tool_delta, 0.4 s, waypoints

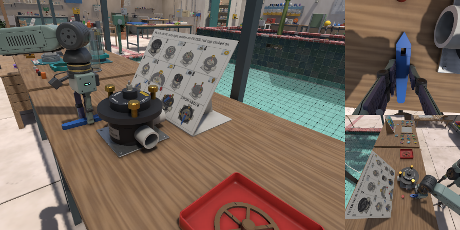R -263 310 588, 0 100 0, 67 0 -75, 24. Camera 331, 1 45 89, 100 -3 0

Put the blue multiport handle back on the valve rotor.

R506531365500499501495
